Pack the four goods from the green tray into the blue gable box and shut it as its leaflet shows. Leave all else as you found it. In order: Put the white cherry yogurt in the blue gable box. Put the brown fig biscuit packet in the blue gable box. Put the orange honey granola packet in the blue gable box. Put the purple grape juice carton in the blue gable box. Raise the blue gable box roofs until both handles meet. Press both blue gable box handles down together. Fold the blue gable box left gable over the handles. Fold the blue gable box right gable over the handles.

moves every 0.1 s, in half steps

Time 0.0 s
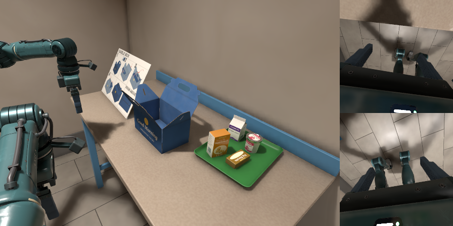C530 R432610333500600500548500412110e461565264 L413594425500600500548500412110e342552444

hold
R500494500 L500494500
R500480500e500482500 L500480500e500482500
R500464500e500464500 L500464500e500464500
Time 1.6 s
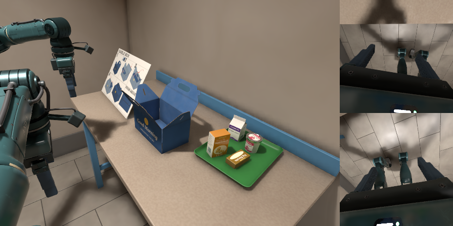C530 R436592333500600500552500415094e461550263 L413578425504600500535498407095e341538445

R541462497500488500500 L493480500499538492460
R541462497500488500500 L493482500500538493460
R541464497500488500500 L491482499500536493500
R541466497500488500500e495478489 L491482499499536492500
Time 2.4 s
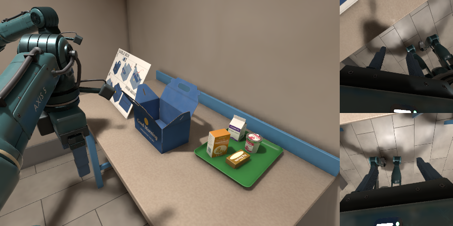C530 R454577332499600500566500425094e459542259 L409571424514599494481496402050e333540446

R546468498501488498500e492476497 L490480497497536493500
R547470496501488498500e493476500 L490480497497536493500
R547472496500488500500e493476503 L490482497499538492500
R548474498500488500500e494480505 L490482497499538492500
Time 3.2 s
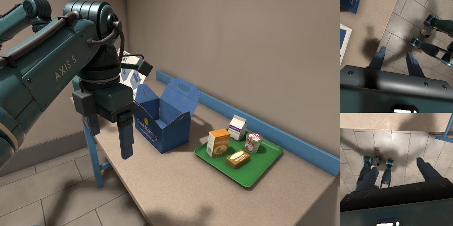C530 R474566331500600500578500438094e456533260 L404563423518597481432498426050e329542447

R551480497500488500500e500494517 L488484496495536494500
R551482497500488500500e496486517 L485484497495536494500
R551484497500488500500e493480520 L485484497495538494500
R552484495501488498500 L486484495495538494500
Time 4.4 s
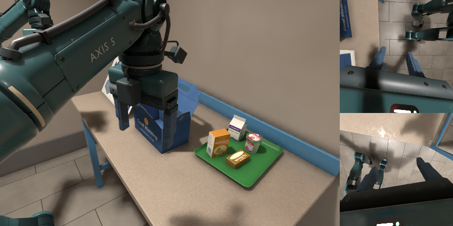C530 R491560331500600500586500449094e456530268 L400557422515594469409500459050e328543447

B526503508
B536504511
B545505514
B553506516
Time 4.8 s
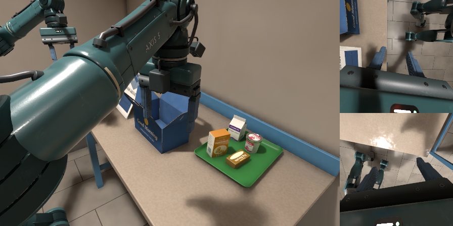C530 R503560346500600500588500452094e468530280 L410558433516594469410500456050e335543455

B559507518
B564508520
B567509521
B570509522
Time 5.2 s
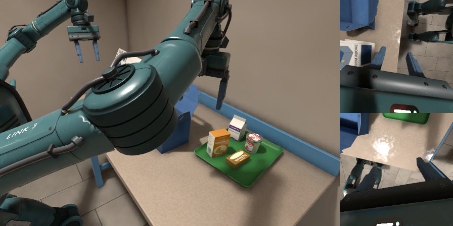C530 R524560371500600500590500457094e492530302 L425558453517594470413500450050e349543469

R502500501 B569509521
B568508521
B564508520
B559507519
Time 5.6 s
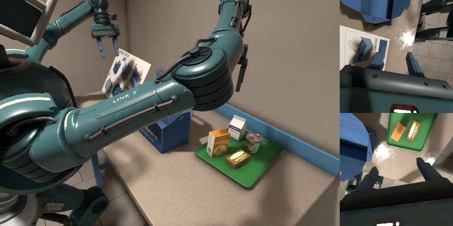C530 R543560399500600500593500463094e516530328 L440558474519594471416500445050e363543486

B552507516
B545505514
B536504511
B526503508
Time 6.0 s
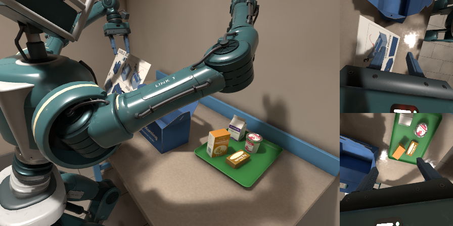C530 R554561417500600500594500466094e531530347 L448558488520594472419500442050e372543498

B515502505
hold
hold
hold
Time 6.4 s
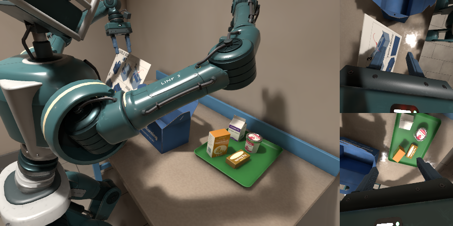C530 R555560419500600500594500467094e534530351 L449558490520594472419500442050e373543501

hold
hold
R529532494500496500500
R558564487500490500500
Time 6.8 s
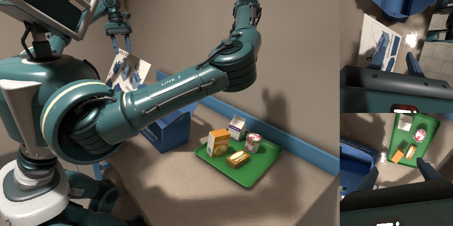C530 R559564418500600500595500469094e534531351 L448558490520594472419500441050e373543501

R575584485500488500500
R573580488500488500500
R571578487500490500500
R571578487501490498500
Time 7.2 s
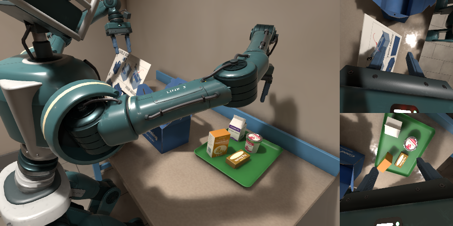C530 R573579416499600500597501476094e538540351 L449558490520594472419500441050e373543501

R570580484500490497500e507534515
R566582486498490499500e503536524
R553588491498492499500e503542524
R539590493501494498500e505544513
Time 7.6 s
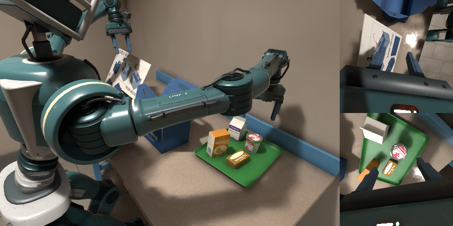C530 R587599414499600499599500483094e539549356 L449558490520594472419500441050e373543501

R521558495501496498500e504526505
R507520497
hold
hold
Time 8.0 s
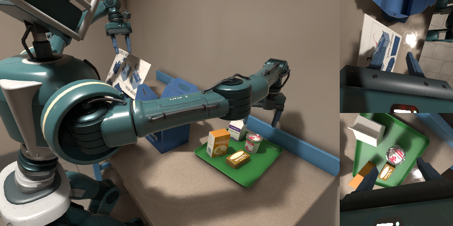C530 R589604413500600500599500484094e539552356 L449558490520594472419500441050e373543501

R500500500
hold
R499518502
R498550503
R499578502
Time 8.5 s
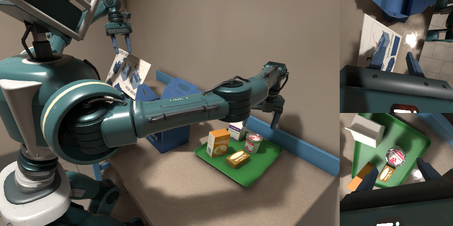C530 R589609413500600500599500484094e539554356 L449558490520594472419500441050e373543501

R500586500
R500574500
R500554500
R499534502
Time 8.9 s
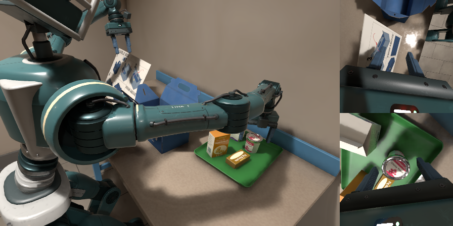C530 R589624414500600500599500484094e540562356 L449558490520594472419500441050e373543501

R500520500
R500510500
hold
hold
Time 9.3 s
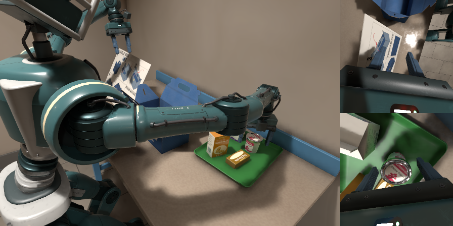C530 R589627414500600500599500484094e539563357 L449558490520594472419500441050e373543501

R500500500500500500463
hold
hold
hold
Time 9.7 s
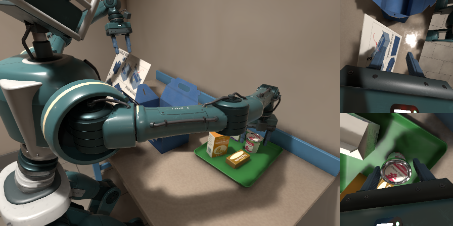C530 R589627414500600500599500484073e539563357 L449558490520594472419500441050e373543501

hold
hold
R500498500
R500484500
